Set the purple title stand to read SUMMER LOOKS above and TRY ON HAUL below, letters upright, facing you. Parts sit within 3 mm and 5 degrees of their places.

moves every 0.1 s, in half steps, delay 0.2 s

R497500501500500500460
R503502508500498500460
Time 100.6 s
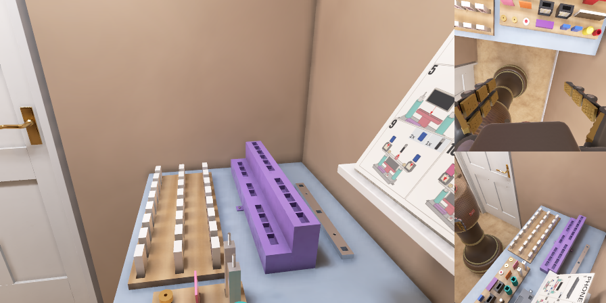C522 R423533304500600500530500405132e351395335

R512504522500492500460
R525510539500488500500
R536512557500488500460
R541514561500488500460
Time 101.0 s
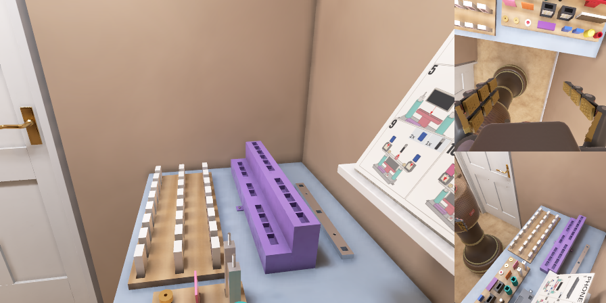C522 R425533306500600500533500406126e352395335

R538512557501488498460
R527510545501486498460
R519506530501486498460
R510502516501490498460
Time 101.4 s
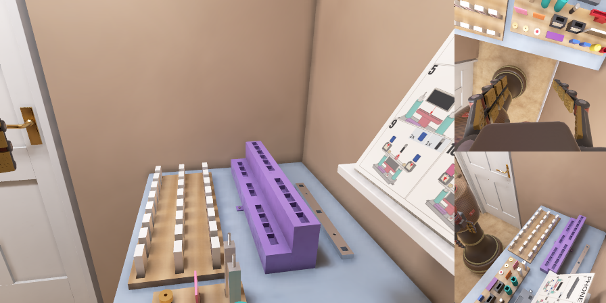C522 R433536317500600500541500409091e358397339

R503502508501496498460
R496502503500500500463
hold
R498500499
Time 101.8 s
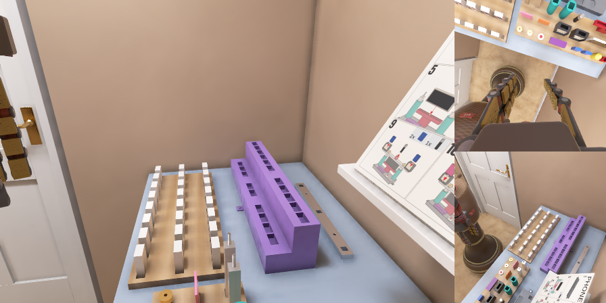C522 R436536320500600500546499411059e360398340

hold
hold
B502501500
B507502500
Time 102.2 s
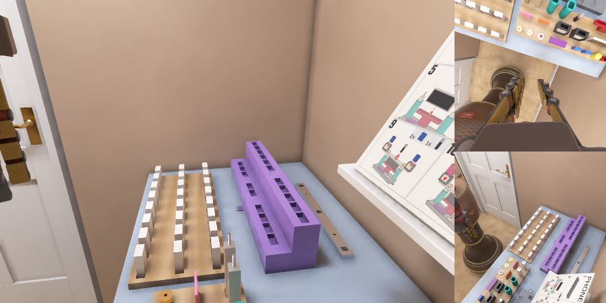C522 R436536320500600499546500411031e360398340

B513505500
B519507500
B524509500
B529510500
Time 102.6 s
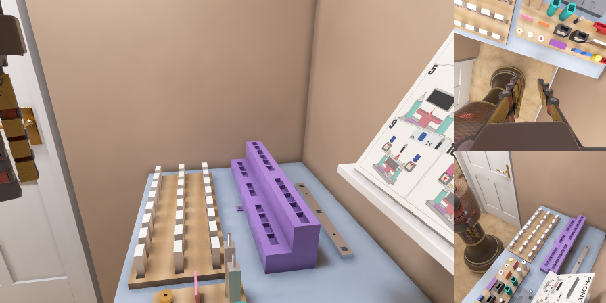C522 R438536322500600500546500411031e362398342

B533511500
B536513500
B539514500
B541515500
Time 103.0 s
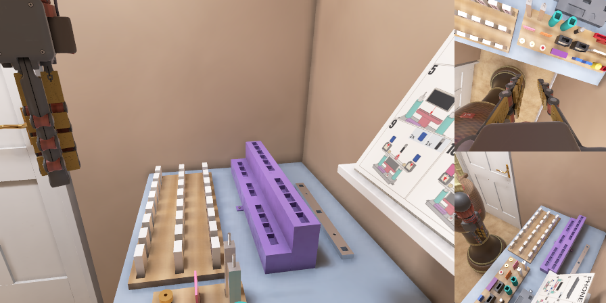C522 R447536329500600500546500411031e371398349

B543515501
B543515501
B543515500
B542515500
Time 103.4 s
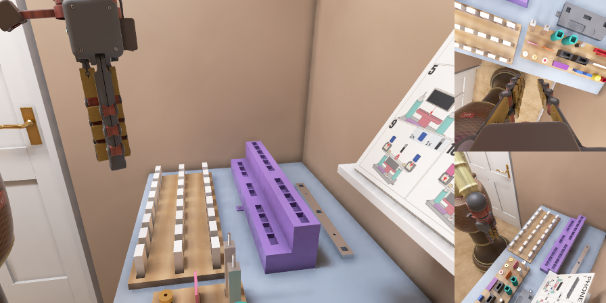C522 R461536339500600499546500411031e385398359

B540514500
B537513500
B533512500
B529510500
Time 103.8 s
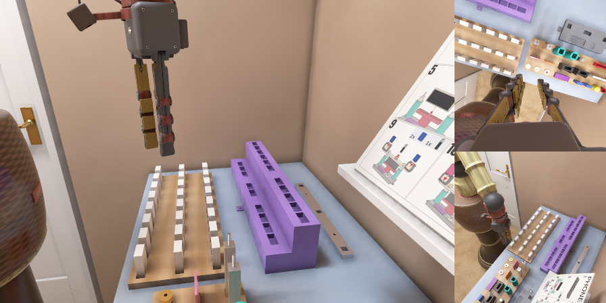C522 R477536352500600499546500411031e399398370

B524508500
B520507500
B514505501
B508503500
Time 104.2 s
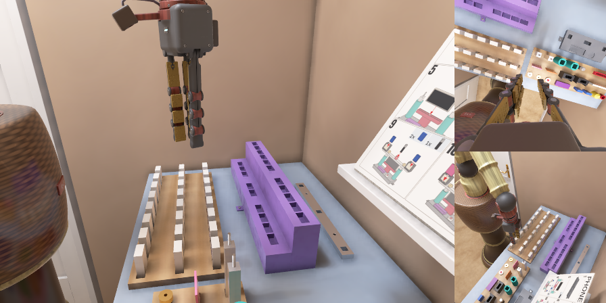C522 R486536359500600499546500411031e409398378

hold
hold
hold
hold
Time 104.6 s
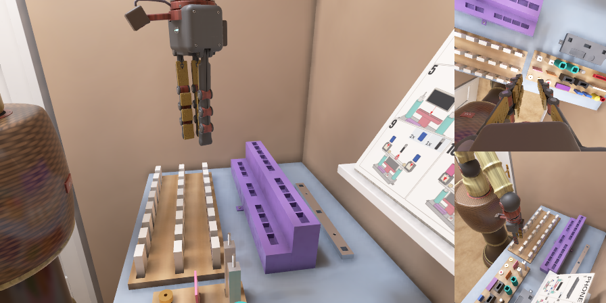C522 R488536360500600499546500411031e412398380

hold
hold
hold
R497504501
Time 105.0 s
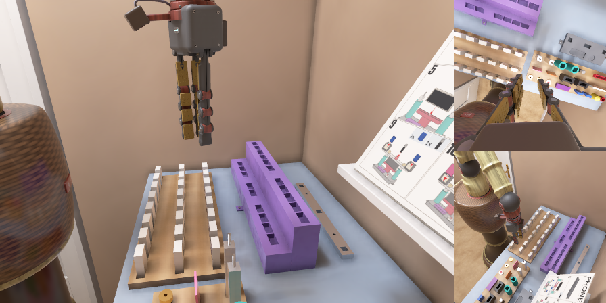C522 R488536360500600499546500411031e412398380

R497512501e502512501
R497526501e502526501
R497540501e502540501
R497550501e505548498
R497556501e507550499
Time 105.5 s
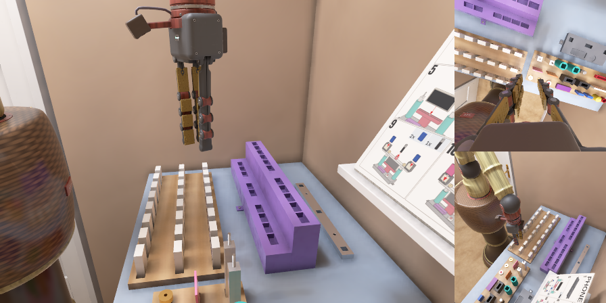C522 R488540360500600499546500411031e413400380

R497550501e504548500
R498544499e502546501
R498542499e500544500
R497544501e503544499
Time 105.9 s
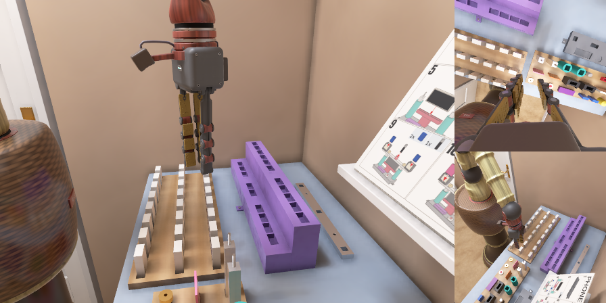C522 R488550360500600500546500411031e413410380

R497546501e503544499
R497544501e502544501
R497542501e500544500
R497542501e500544500
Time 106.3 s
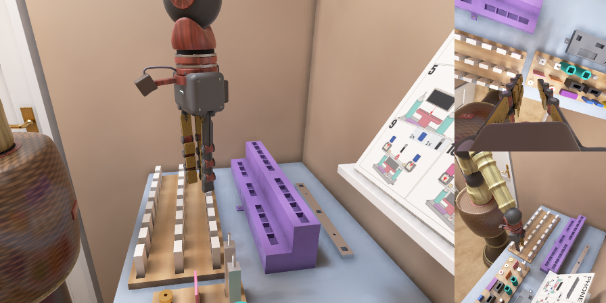C522 R488559360500600499546500411031e413419380

R497544501e502544501
R498544499e502544501
R498538499e499542502
R497528501e495536502
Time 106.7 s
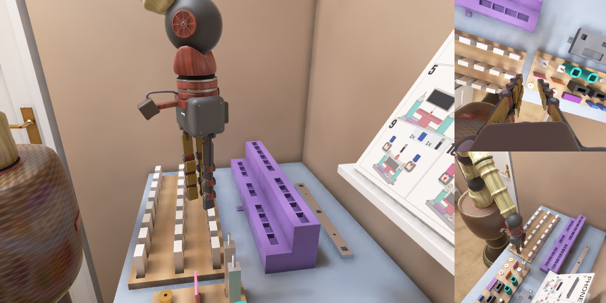C522 R488567360500600499546500411031e413427380

hold
R497502501
hold
hold
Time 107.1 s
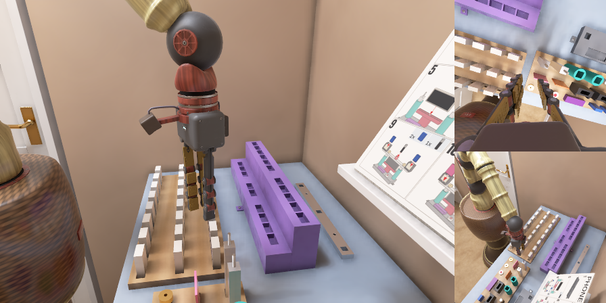C522 R488572360500600499546500411031e412434380

hold
hold
R487506512500486500500
R475512523500470500500
R460518538500462500500
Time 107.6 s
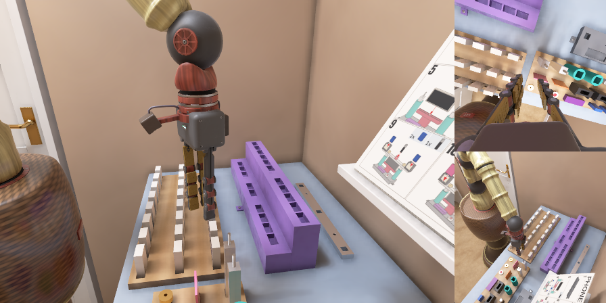C522 R488572360500600499546500411031e412434380

R451522547500460500500
R442526556500460500500
R442526558501460498500
R442526558500462500500
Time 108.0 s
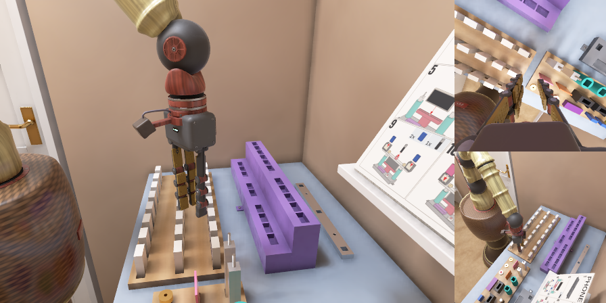C522 R482575367500600499565500424031e410433383

R442526556500462500500
R442526556502462501500
R442528558502462501500
R442530556502462501500
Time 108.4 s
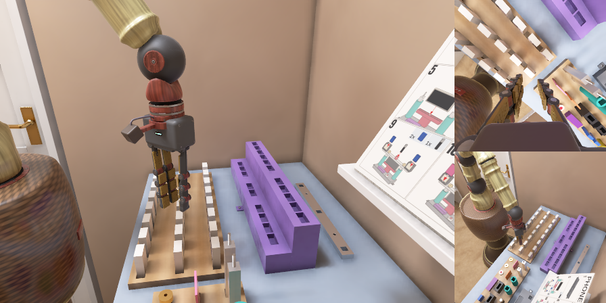C522 R471580378500600499583499444031e405431388

R443532554502462501500
R444534552502462501500
R446538553502460501500
R450542551501460498500
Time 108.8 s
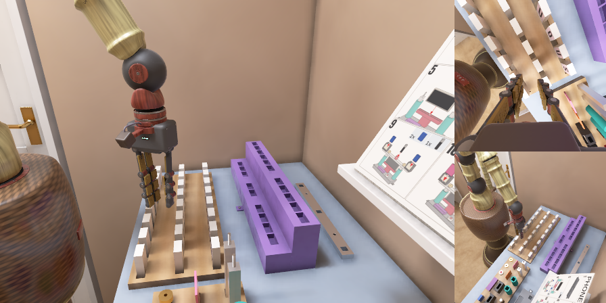C522 R460586390500600499595499468031e401430392

R455548544501462498500
R463550533502462501500
R473548522502464501500
R485538512502476501500
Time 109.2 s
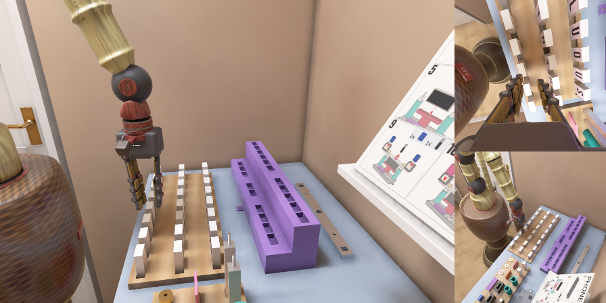C522 R450594400501600499600499495031e402432397

R490528506
R497516501
hold
hold
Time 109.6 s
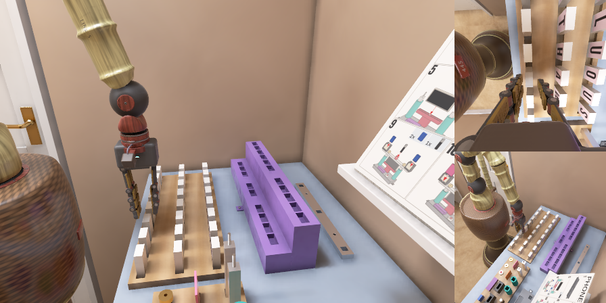C522 R447601404500600500599500512031e407436399

hold
hold
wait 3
R495520502
R492538503
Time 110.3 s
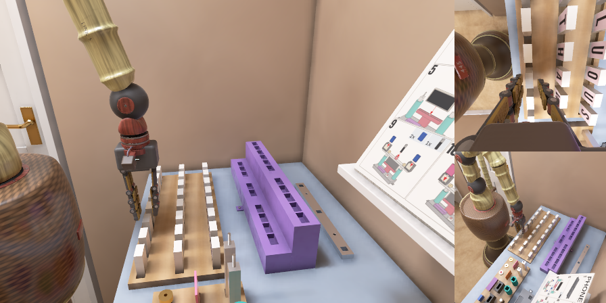C522 R447602404500600500599500512031e408437399

R492546503
R497538501501500498481
R498526499
R496516498
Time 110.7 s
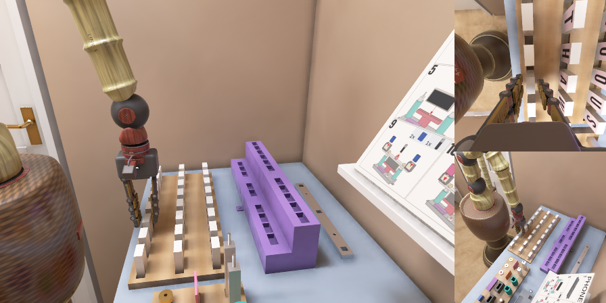C522 R446608404500600500599500512031e412440400

R501506498
hold
hold
hold
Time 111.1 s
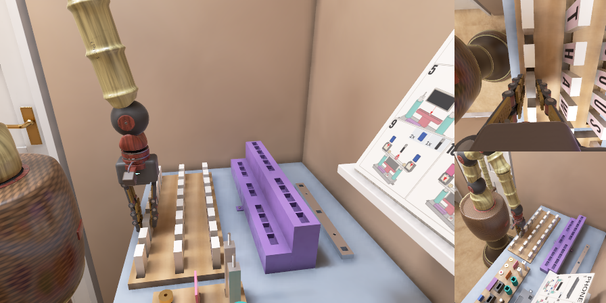C522 R446612404501600500599499512024e415443401

hold
hold
R498474499
R499446502
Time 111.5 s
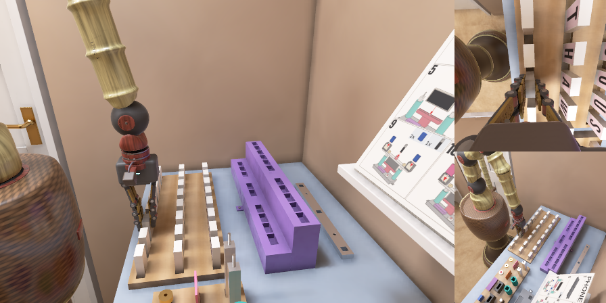C522 R446612404501600500599499512017e415443400

R504424506
R507422513
R522422527
R536428543
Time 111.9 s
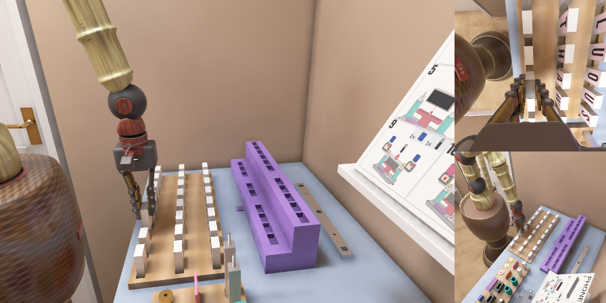C522 R446601405501600500599499512017e408437400

R553440563
R562452576
R569466584
R570476587
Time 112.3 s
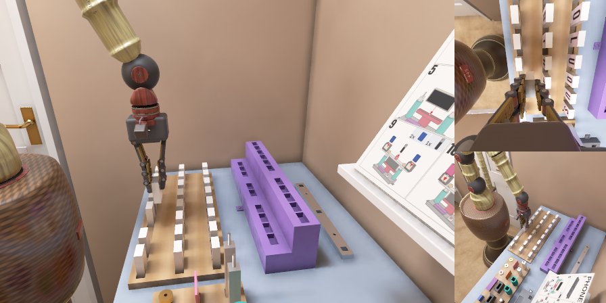C522 R454587414501600500599499512017e399430402

R572484588
R574488589
R574490589
R574490589
